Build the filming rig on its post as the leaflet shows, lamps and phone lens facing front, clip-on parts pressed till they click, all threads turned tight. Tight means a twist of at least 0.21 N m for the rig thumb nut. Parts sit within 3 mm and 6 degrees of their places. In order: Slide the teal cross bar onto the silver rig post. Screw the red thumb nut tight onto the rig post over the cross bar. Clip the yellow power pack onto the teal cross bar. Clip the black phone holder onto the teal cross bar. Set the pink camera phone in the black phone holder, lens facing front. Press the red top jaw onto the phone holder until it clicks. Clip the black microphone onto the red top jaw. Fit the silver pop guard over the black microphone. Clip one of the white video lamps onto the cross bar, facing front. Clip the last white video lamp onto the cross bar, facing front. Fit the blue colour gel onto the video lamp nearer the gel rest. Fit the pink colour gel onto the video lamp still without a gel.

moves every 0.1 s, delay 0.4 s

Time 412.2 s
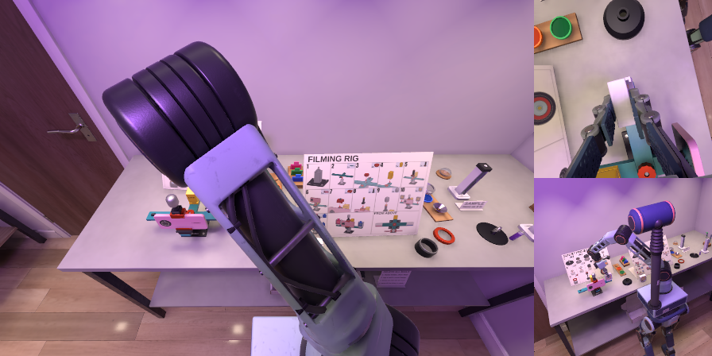C546 R465639354528596501501501400021e484524290 E500546

R502477500499498500500
R510466497498493500536
R532473491495482501500
R552487484492472502500
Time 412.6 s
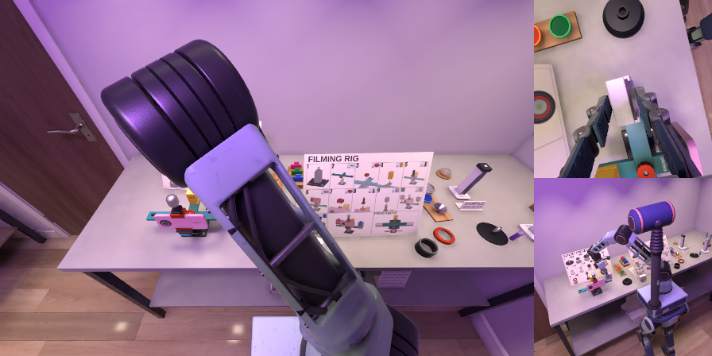C546 R465639354527596502501502400037e485523289 E500546

R560496482490467503500
R560501482489464504500
R555503487489463506500
R553503494489463507500
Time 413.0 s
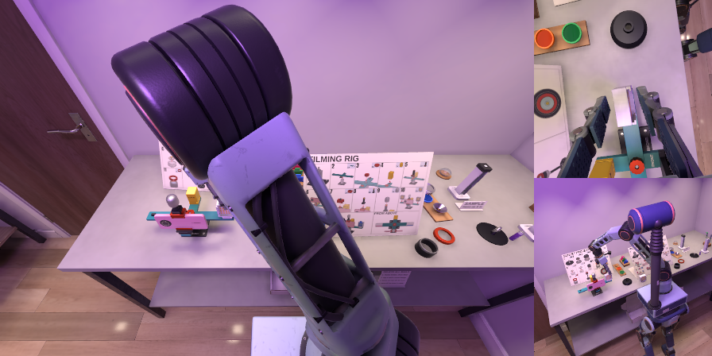C546 R471629352526597502515498401048e493516286 E500546

R552504502489464508500
R554506502489465510500
R556510491490469510500
R554514478492473510500
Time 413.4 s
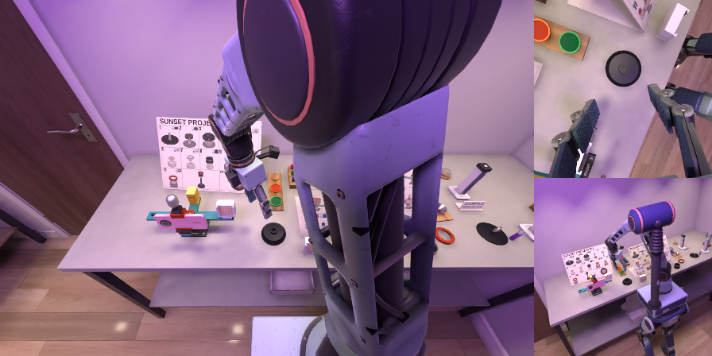C546 R497628345518598499564488424073e513507281 E500546

R545519471494478509500
R534524471495484506500
R520529479497491502500
R511530488
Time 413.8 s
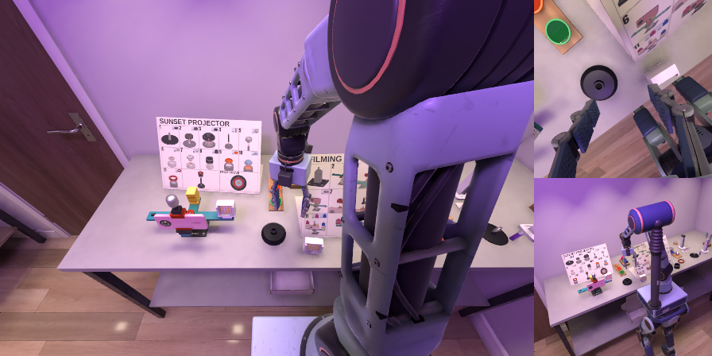C546 R521631343505599489594492467073e524505284 E500546

R505527495
R502520499
R500510500500500500500
hold
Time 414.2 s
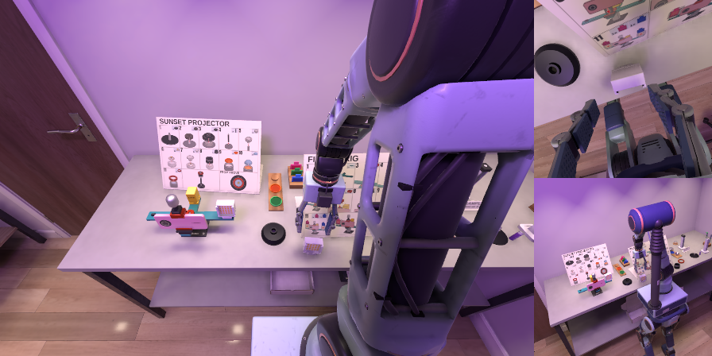C546 R536641332498598483600501491073e529506288 E500546

hold
hold
R501512500
R502522500
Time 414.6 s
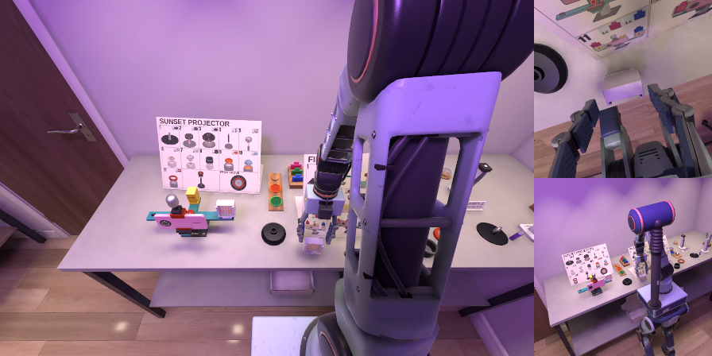C546 R537650331498598482600500492073e529509294 E500546

R502522501
R501514501501501500500
R500507500
hold
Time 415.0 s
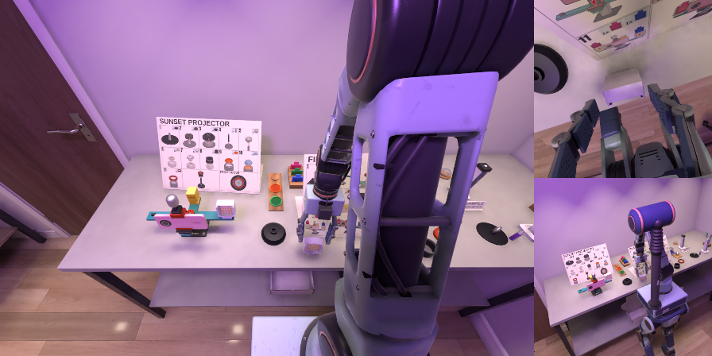C546 R537652331498598482600500492073e528510296 E500546

hold
R500500500500500500460
R500500500500500500460
R500500500500500500460
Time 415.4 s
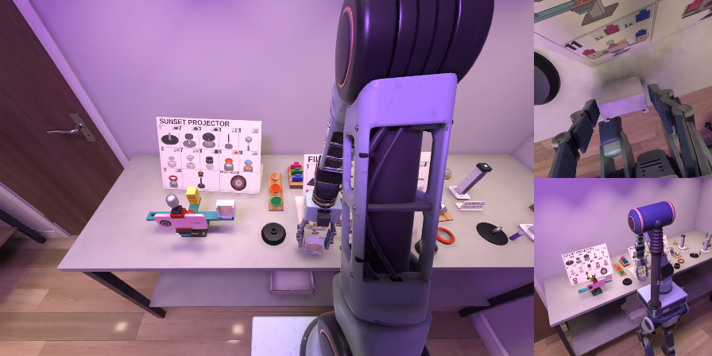C546 R538659331498598483600500491073e528513302 E500546

R500500500500500500460
R500500500500500500490
R500500500500500500490
R500500500500500500490
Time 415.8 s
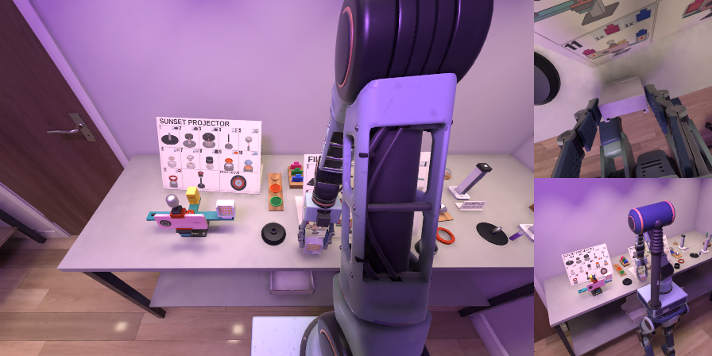C546 R538659331498598483600500491058e528513302 E500546

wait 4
R500481500
R500460500
R500445500
R499439502
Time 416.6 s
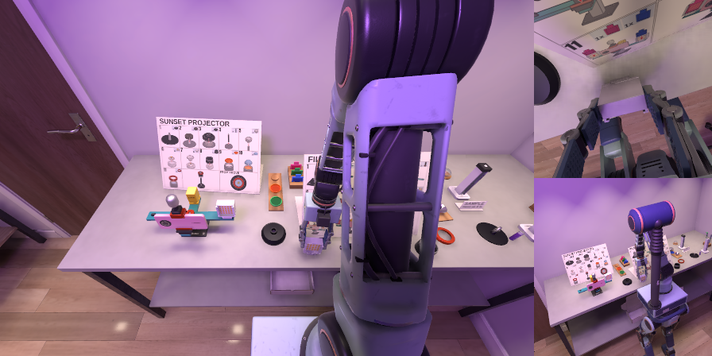C546 R538659331498598483600500491057e528513302 E500546

R490440510
R478446519
R464457529499499499500
R454468534499499500500
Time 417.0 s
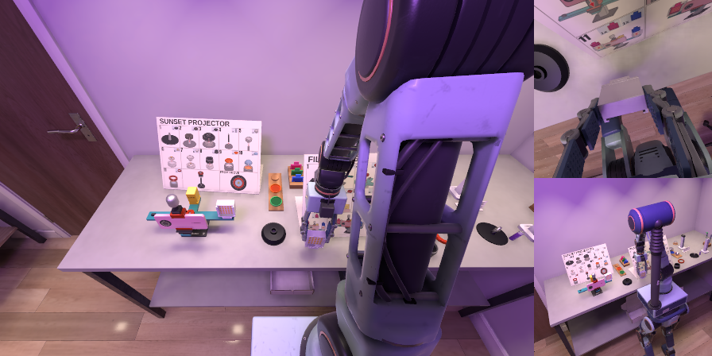C546 R538644331498599484600500491057e530507289 E500546

R446476530
R441479522500499501500
R438481509
R436481498501499501500
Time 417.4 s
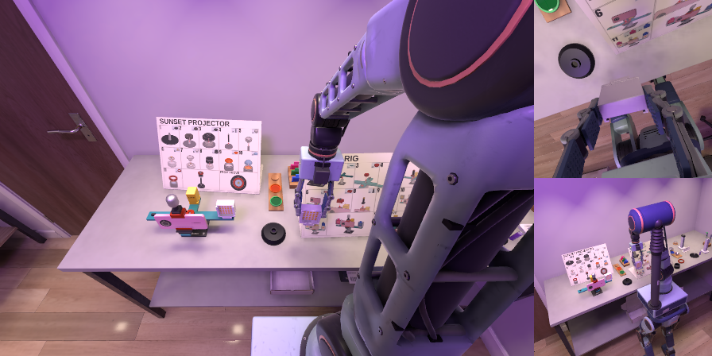C546 R529621339499599483600500491057e530503278 E500546

R435480490
R436479488500498501500e483502497
R437480495
R437481504500499501500
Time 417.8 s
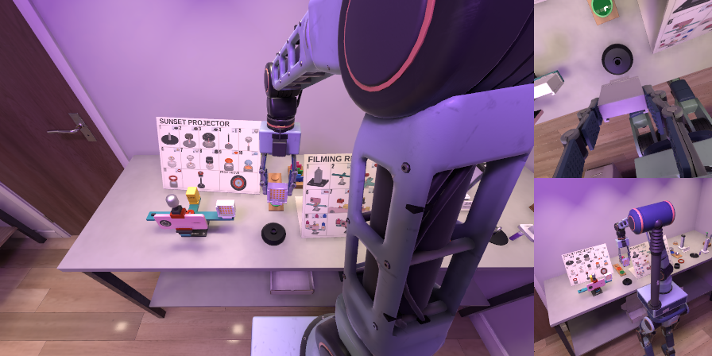C546 R504611348499598482600499493057e524505283 E500546

R437481510500499501500
R436482512
R436484512500499501500
R437488513500498501500
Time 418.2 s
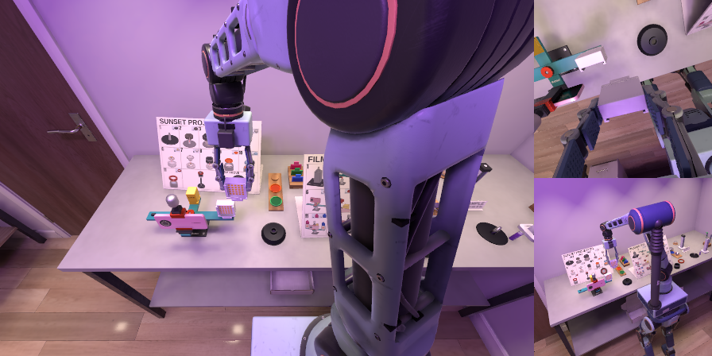C546 R476602345500599483600499495057e516506283 E500546

R439502514
R441519513501499501500
R450536512501499501500
R459547510
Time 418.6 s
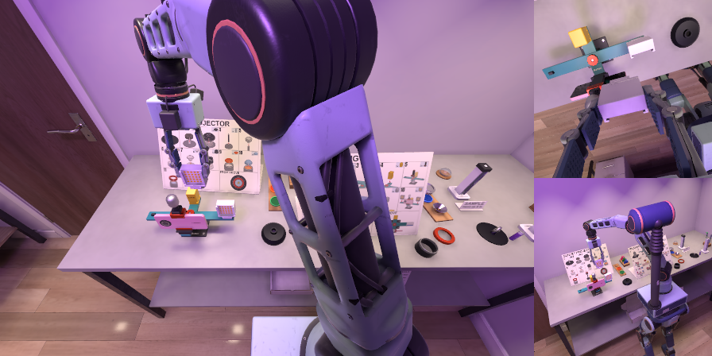C546 R448594349500599483600499497057e502515293 E500546

R467549508
R473546507501499501500
R480540506
R487536504
